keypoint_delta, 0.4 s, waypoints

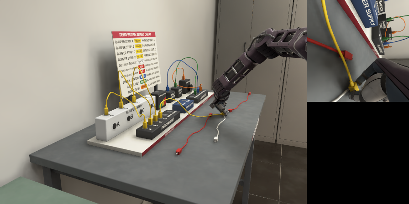R 343 380 1202, 54 82 18, -34 2 94, 1, tips 12 29 105, 13 49 107, 6 37 56, -8 34 50, -17 33 45. Base. Camera 396, 0 26 97, 100 1 0

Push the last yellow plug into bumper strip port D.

R505429493479513497482513488t502517494i503482493m500500498r500500498l500500498 B500500500
